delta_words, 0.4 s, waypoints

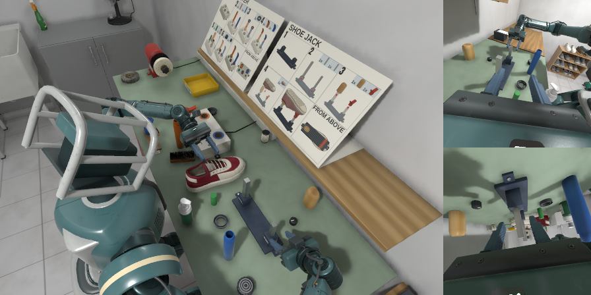R 198 839 384, -36 61 71, -89 1 -45, 50. L -43 731 662, 57 27 -78, -81 0 -59, 52. Base. Camera 1749, 0 72 69, 100 0 0

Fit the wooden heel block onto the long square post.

R left 1 up 26 near 18 tipaway 1 ccw 10 tipright 11 open 34 L left 7 up 6 away 11 tipaway 1 cw 1 tipleft 1 B500500500
